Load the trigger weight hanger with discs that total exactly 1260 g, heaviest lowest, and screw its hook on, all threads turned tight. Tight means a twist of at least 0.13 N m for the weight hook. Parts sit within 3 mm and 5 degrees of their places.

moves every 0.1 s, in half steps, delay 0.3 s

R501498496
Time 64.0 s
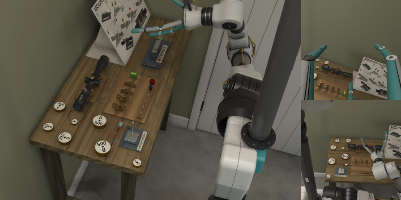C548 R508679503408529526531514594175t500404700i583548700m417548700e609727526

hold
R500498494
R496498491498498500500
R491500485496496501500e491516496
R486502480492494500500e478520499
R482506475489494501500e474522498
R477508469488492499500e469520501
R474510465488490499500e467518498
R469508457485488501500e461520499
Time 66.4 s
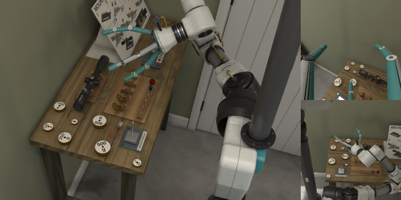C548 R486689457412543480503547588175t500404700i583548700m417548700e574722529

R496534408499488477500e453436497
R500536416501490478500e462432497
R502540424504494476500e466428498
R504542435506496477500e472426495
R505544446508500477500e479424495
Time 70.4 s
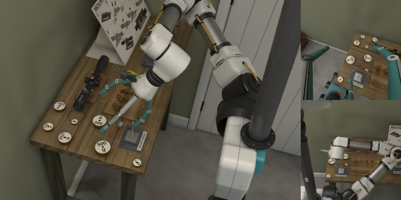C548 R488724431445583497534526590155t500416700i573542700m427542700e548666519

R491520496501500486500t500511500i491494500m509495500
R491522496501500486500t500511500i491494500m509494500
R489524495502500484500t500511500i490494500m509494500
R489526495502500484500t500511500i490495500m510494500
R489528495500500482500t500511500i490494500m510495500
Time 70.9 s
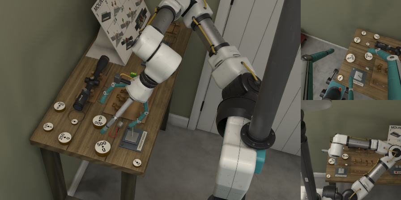C548 R486728431452588497536523590121t500434700i558533700m442534700e544668518

R488528497500500482500t500511500i490494500m510495500
R488528497500500484500t500512500i490494500m510494500
R488528497502500484500t500500499i497499500m503498500
R488528497502500484500t500510498i488493498m513493498
R488528497502500482500t500503500i498499500m502499500
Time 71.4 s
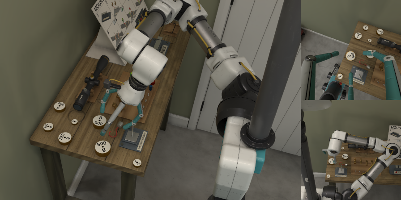C548 R485735431463593497538518591085t500452700i542524700m457525700e539671516

R486530497502500482500t500505501i497498500m503498500e480512491
R486528497502500482500t500499501
R489528495500500484500
R489528495500500484500
R488530497500500484500
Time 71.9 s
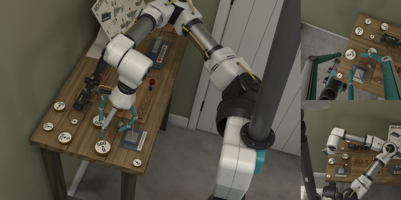C548 R483741431475597499540512591073t500458700i537521699m463521699e534673513

R486530497502500482500
R486530497502500482500
R486528497502500482500
R488528497502500484500
R491530496501500486500
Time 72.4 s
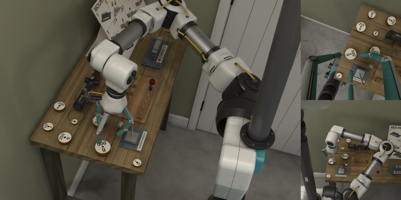C548 R481747430487599499541506591073t500457700i537521699m463521699e529676510

R493532496501500488500
R493532496500500490500
R495530497500500492500
R497528497500500494500
R499524498501500496500
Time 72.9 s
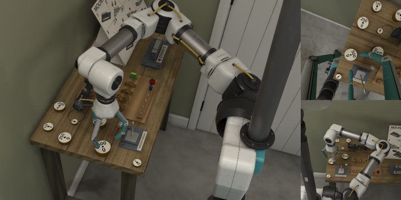C548 R479754430497600500542501591073t500457700i537521699m463521699e525680507

R499520498
R500518498
R500514498
R500510498
hold
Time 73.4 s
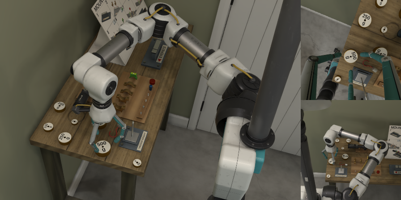C548 R479758430500600500542500591073t500457700i537521699m463521699e523682507

hold
hold
hold
R501520496
R501538496t500503500i498499500m502499500e500514502
R501550496t500508500i493496500m507496500
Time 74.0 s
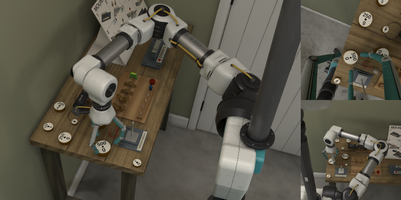C548 R478760430500600500542500591073t500457700i537521699m463521699e523683507

R499546498t500512500i490494500m510494500
R500532498t500506499i492495499m508495499
Rt500501500i499499500m501500500
R502506499t500503499i496498499m503498499
Rt500514497i485491496m516491496
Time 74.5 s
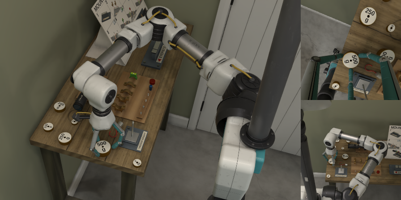C548 R478768430500600500542500591055t500466700i530517700m471517699e522686506

Rt500523494i473485492m527484492
Rt500527492i468482489m531482489
Rt500526493
Ri469481489
R500494498i469480489
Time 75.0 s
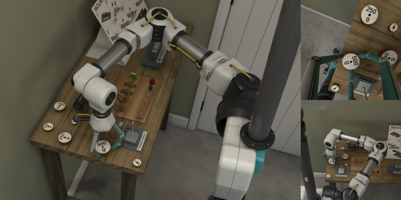C548 R478769430500600500542500591052t500468699i528517699m473516699e522687506

R500476498
R504450499
R513416505
R528390511
R551380525
R571384536
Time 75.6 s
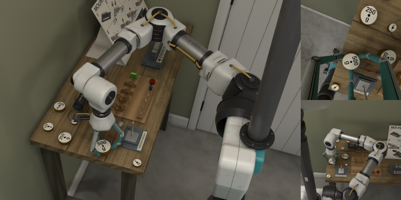C548 R478766430500600500542500591051t500468698i528517699m473516699e523685507

R593398548e585462556
R602414554e593472558
R597436551500500498500e591480556
R584458543
R561486529
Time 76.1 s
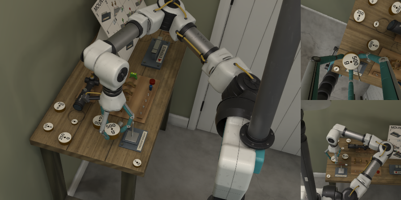C548 R490745437499600500542500591051t500468698i528517699m473516699e536676515

R537510515
R517514506
R506510500t500524494i470479489m530481489
hold
hold
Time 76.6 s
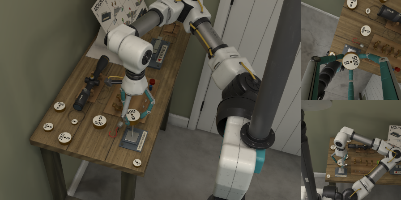C548 R504740445500600500542500591051t500468698i528517699m473516699e547676521

hold
R503502497
R503508497
R503512497
R503512497
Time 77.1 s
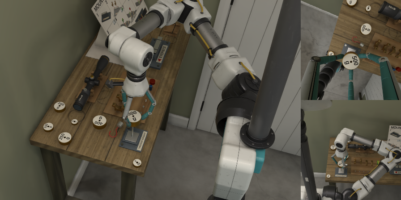C548 R504742445500600500542500591051t500468698i528516699m473516699e547676521

R501508496
hold
hold
hold
hold
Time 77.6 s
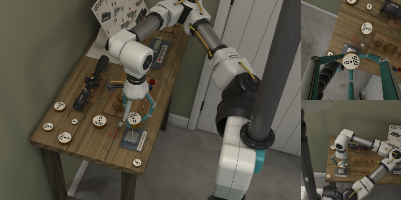C548 R504745444500600500542500591051t500468698i528516699m473516699e546678521

R503514497
R503536497
R503562497
R500576498e504536509
R502578499e502538507
R503574497e502536507
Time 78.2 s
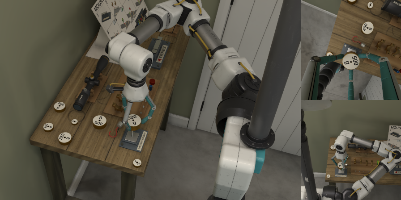C548 R504750444500600500542500591051t500468698i528516699m473516699e546680522

R503556497e504528507
R501542496t500518496i476484493m522485493e503522505
R501524496t500506499i492495498m508495498e505512505
Rt500499500i501500500m499500500e507508506
Rt500499500i501501500m499501500
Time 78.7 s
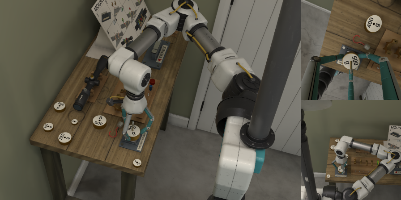C548 R504764444500600500542500591051t500468698i528516699m473516699e545686522

Rt500498500i502501500m499501500
Rt500498500m499501500
Rt500495500i504502500m495503500
Rm494503500
hold
Rt500499501
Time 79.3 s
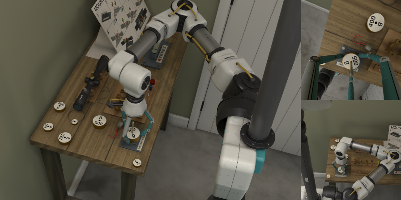C548 R504766444500600500542500591058t500464699i531518699m471518699e545687522

Rt500499501
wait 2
R500478498
R498458500
R477444511
R453444521
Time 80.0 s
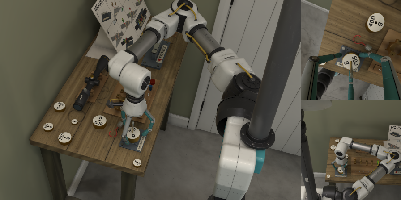C548 R504766444500600500542500591067t500460700i534520699m465520699e545687522

R421460538e500484498
R400476547
R386490554
R385498556
R396510553
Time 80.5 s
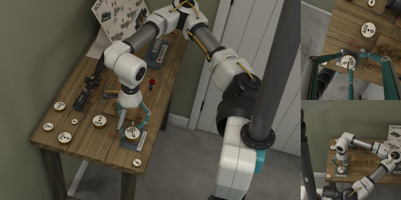C548 R496757448500600500542500591067t500460700i534520699m465520699e545683522

R413520542
R444530527
R468534515
R486524505
hold
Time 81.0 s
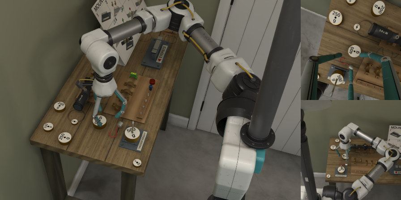C548 R475758459501600500542500591067t500460700i534520699m465520699e539686519

R500504498
hold
hold
hold
R501514496
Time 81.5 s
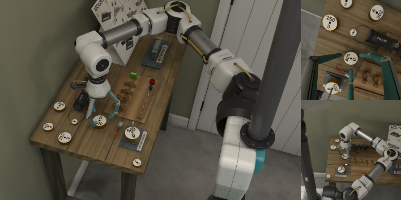C548 R472762460500600500542500591067t500460700i534520699m465520699e539687519

R501530496t500503500i498499501m502499501
R502538499t500508500i493496501m507496501
R502536499t500511500i490494500m510494500
R502524499t500506499i493496499m507496499
Rt500501500i499499500m501499500
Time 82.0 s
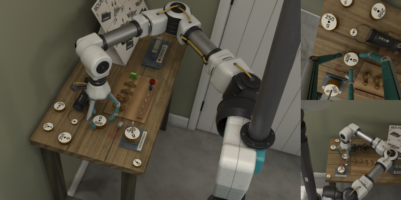C548 R473765460500600500542500591065t500461700i533519700m466520699e539688519

Rt500505499i492496498m506496499
Rt500514497i481490495m517490496
Rt500522494i471484491m527485491
Rt500523493i470483490m528484490
hold
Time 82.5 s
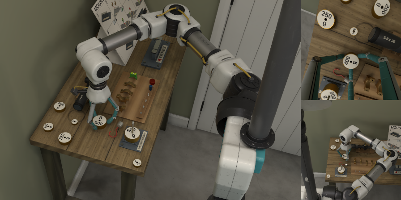C548 R473769460500600500542500591047t500470699i527515699m474515699e539690519

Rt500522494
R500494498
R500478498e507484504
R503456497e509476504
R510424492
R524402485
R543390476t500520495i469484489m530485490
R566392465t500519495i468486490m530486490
